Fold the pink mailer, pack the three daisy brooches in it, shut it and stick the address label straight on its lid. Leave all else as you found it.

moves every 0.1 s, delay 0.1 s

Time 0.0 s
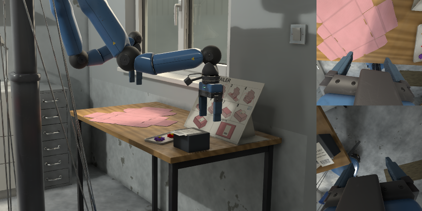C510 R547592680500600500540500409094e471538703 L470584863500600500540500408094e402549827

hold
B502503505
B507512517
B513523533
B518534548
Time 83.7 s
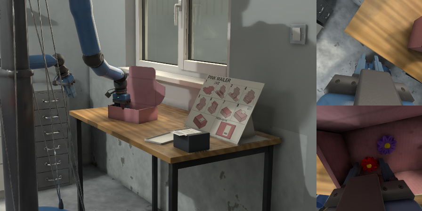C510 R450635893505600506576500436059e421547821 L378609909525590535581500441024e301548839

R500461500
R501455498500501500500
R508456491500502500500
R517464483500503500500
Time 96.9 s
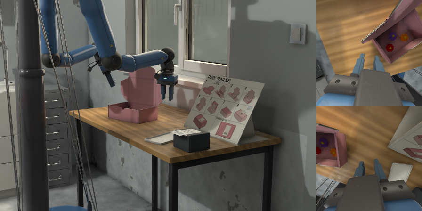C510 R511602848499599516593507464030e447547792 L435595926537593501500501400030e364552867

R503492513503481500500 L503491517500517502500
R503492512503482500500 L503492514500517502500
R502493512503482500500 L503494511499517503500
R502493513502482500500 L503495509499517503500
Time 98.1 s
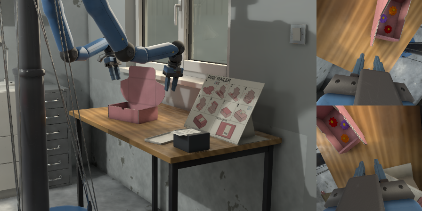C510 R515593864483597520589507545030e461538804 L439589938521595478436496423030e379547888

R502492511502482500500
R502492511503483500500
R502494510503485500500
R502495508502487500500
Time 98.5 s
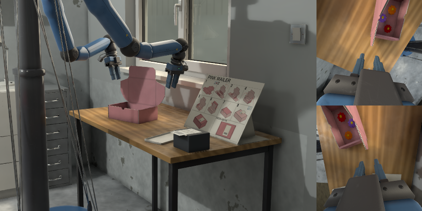C510 R516590869477596518574505568030e466532809 L439589938520595478435497424030e379547888

hold
R500499501500498500500
hold
hold
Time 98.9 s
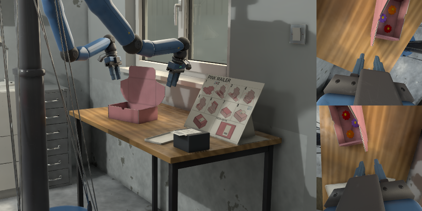C510 R517589871475595517565504576030e469530812 L439589938520595478435497424030e379547888

hold
hold
R493502506 L507503493
R485505512 L515507485
R480507515500500499500 L519508482501500500500
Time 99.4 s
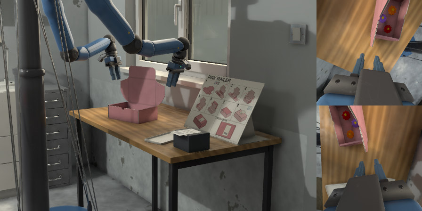C510 R514590873475595517565504576030e467530812 L441590936520595478435497424030e380547887

R479507515501500499500 L520507482
R480507514 L519507482
R484506513 L516506484
R490503508 L509504491
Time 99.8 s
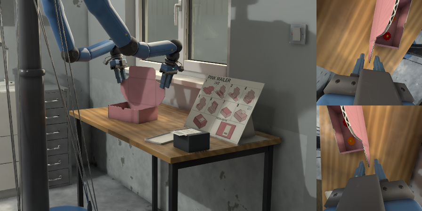C510 R507593879476596517565502576030e463532813 L448593929520596479435497424030e381547884

L503501498
hold
R500500500500500500470 L500499500500500499470
hold
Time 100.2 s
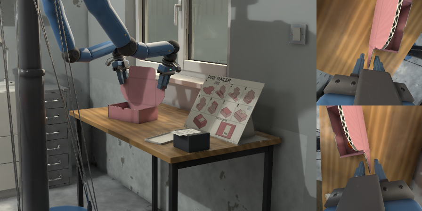C510 R504593881476596517565503576030e462532814 L451594927520596479435497424030e382547884

L499500500500500500500
hold
hold
hold
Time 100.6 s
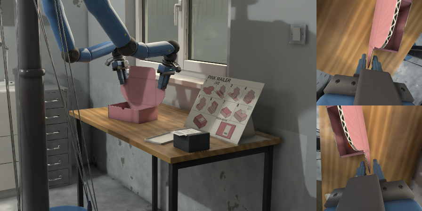C510 R504593881476596517565503576011e462532814 L451594927521596479435498424006e382547884

hold
hold
R500500500500501500500 L500499499
R498500499500505500500 L500499498501496500500
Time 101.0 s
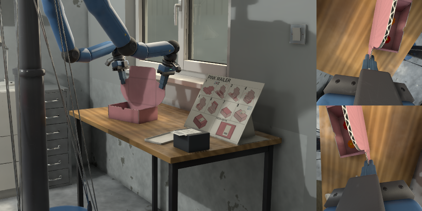C510 R504593881476596517565503576002e462532814 L451594927521596479435497424002e382547884

R497500498501509499500 L499500497501491500500
R495499497501513499500 L498500495501487499500
R494500496501516499500 L497500493501484499500
R493500496501518499500 L497500492501482499500
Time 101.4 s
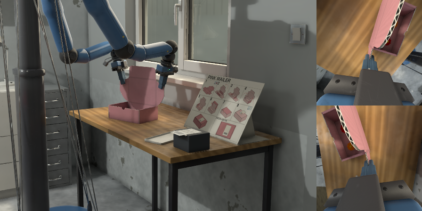C510 R503593880480596522576501565002e459536811 L450594926524596484447499415002e379548881

R493500496501518499500 L497500492501481499500
R493500497501518499500 L498500493501481499500
R492500498501519500500 L498500493501482499500
R492500498501519500500 L498500493501482499500
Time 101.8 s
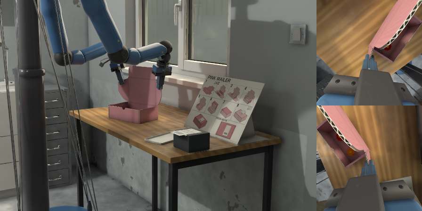C510 R500593878489595528592499538002e451542804 L448594923529595494475501403002e372551874

R493500498501518499500 L499500493501481499500
R493500498501518500500 L500500492500481499500
R492500499501519500500 L500500492500482499500
R492501500502518500500 L500500493501482499500
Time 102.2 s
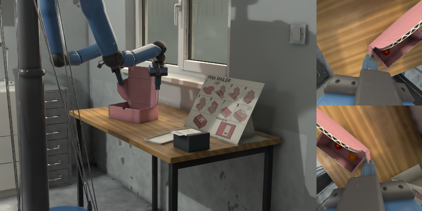C510 R498594877497595531599498514002e446545801 L448594920531595502500502400002e369552870

R492501499502518500500 L500501493501481498500
R493500499502518500500 L500501493500481498500
R493500500502518500500 L500501493500482498500
R493501500502518500500 L501501493501482498500
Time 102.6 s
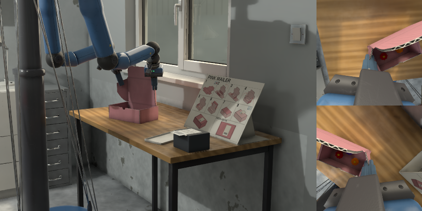C510 R495594877507594533599497487002e441547797 L448594917532594512528503404002e365552866

R493501500503518500500 L501501493501482498500
R493501500503518500500 L501501492501482497500
R493501500503518499500 L501501493501482497500
R492501499504518499500 L501501493501483496500
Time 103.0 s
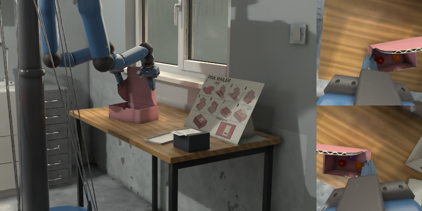C510 R492594877517593533591498460002e436549793 L448594914530593522554503416002e361552864

R492502499505517499500 L500502492501483495500
R492502499506517499500 L499503492502483494500
R492503498507516498500 L499504491503483493500
R491505496509515496500 L497505491505485492500
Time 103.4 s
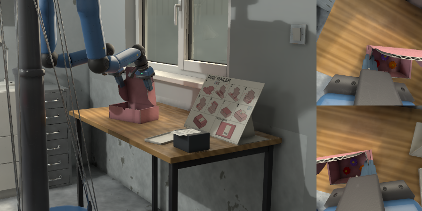C510 R488595876528589535578500437002e431551789 L449595911530589533574500432002e358552862

R491507494511513494500 L495507490507488490500
R491509492513508492500 L493510490510492488500
R491511490514504490500 L491512490512496488500
R492511489513501489500 L490513490512499488500
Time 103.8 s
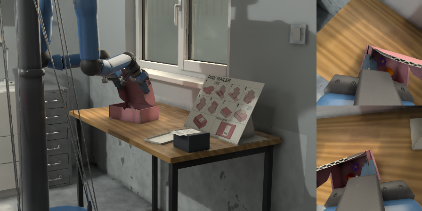C510 R484599873545576547567506426002e422552774 L447599906539576552583496444002e345551860

R493512490513500488500 L490514491513500488500
R494514491513500487500 L490515493514501489500
R496514491512499487500 L491515494514502490500
R498512493510498488500 L493514496512502492500
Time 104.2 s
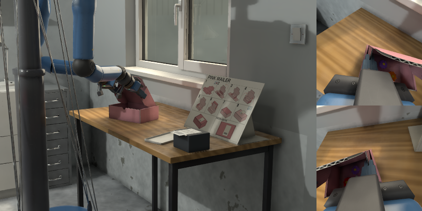C510 R481605869557556561570507429002e417551763 L443605902552555565580494441002e336549863

R499511494508498490500 L493512497510502494500
R499510495506498491500 L494511498509502495500
R499508495505498491500 L495510498509502496500
R500508496504499492500 L495509499508502497500
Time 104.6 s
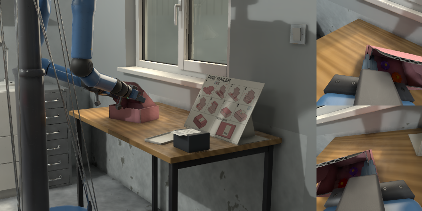C510 R480608867560542568574504432002e416551761 L442608901558542570578497437002e336549865

R500508497503499493500 L496508500507502497500
R500507497503498494500 L496508500506502498500
R501507497503498494500 L496507500506502498500
R500506498502499495500 L496506500505501498500
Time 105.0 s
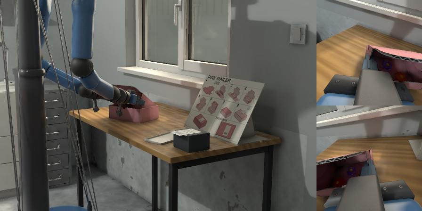C510 R479612866562530573577499436002e416551761 L440612900563530572575501434002e338549866

R500503499501500498500 L497504500503501499500
R501501500
hold
hold
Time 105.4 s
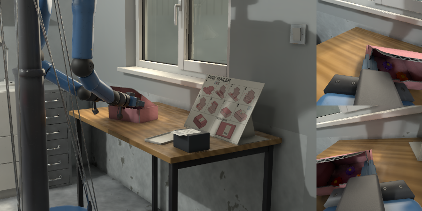C510 R479612866562527573577498436002e416551762 L440612900563528572575501434002e338549866

R501500500500500500518
hold
hold
R501500501
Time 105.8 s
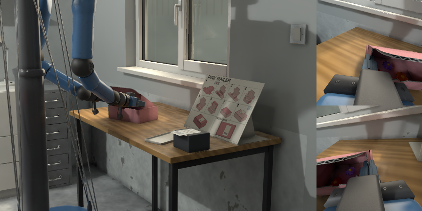C510 R479612866562527574577498436014e416551762 L440612900564527572575502434002e338549866

L499501501
hold
R497499496
R489495487
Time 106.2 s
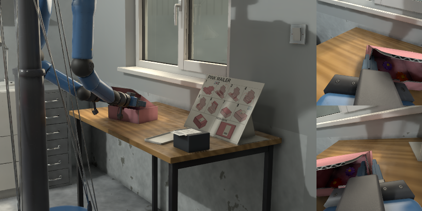C510 R479612865562527573577498436020e416551762 L440612900564527572574502433002e338549866

R486493480499501502500
R491493480498503506500
R497493483497505509500
R502495488496505509500
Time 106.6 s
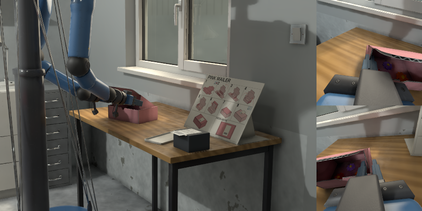C510 R475609857563535570574502433020e413549752 L440612900564527572574502433002e338549866

R506498493496505510500
R508499495496506510500
R509498495495505511500
R510498495495505512500
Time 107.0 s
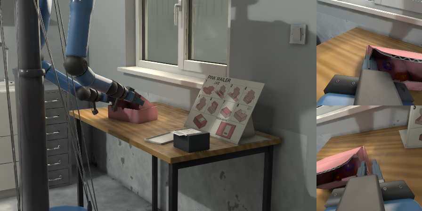C510 R478609854562546563568507427020e411548751 L440612900564527572574502433002e338549866

R511498496495504512540
R513498498494502513500
R514498501494500514500
R516497507494496515500
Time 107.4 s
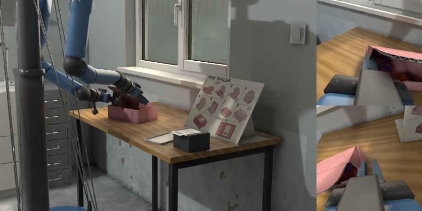C510 R483608852554563556563514423022e409549754 L440612900564527572574502433002e338549866

R518496512494492515500
R519495516495489514500
R518496517496487514500
R515496518496487513500
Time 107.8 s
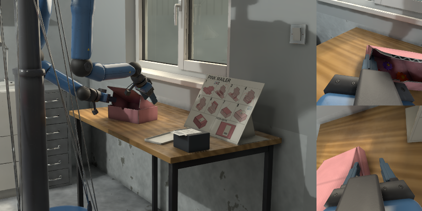C510 R491606858532577556568522430060e415552767 L439612900564527572574502433002e338549866

R512497520495487513500
R507499522494487513500
R502500524494487512500
R496502526494487512500
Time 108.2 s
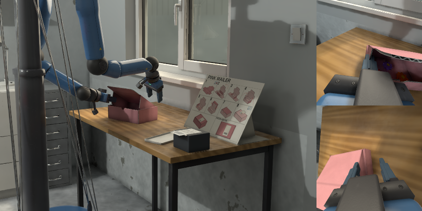C510 R496605868502585553577533445060e434551785 L440612900564527572574502433002e338549866

R492503527494487512500
R490503528494487512500
R490504527494488512500
R491506524494489510500
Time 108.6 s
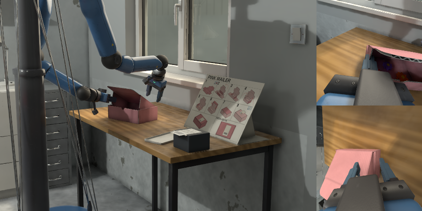C510 R491607881476587542579543457060e449544801 L439612900564527572574502433002e338549866

R492510519495491508500
R495515511498495505500
R498519504499498501500
R500516500
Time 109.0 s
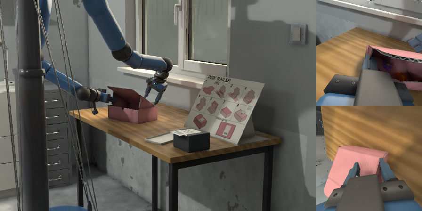C510 R489612886466587536579547462060e456538809 L439613900564527572574502433002e338549866

R500509500
R501509500
R501511500
R500511499
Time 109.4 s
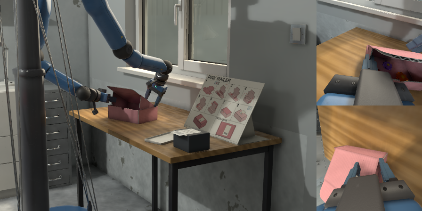C510 R489614886466587535580547462058e458536812 L439612900564527572575502434002e339549866

R500511499
hold
hold
R500511499501500501500 L500501502500500501518
hold
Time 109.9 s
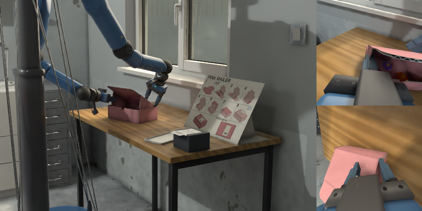C510 R489614886466587535580546462058e458536812 L439612900564527572575502433002e338549866

hold
L501501501
hold
hold
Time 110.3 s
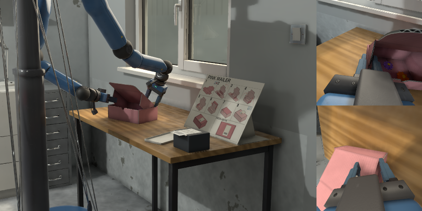C510 R489614886466587536580547462058e458536812 L439613900563527572575502434020e338549866

L499499497
L491496488
L482491485499500501500
L475487490496500503500
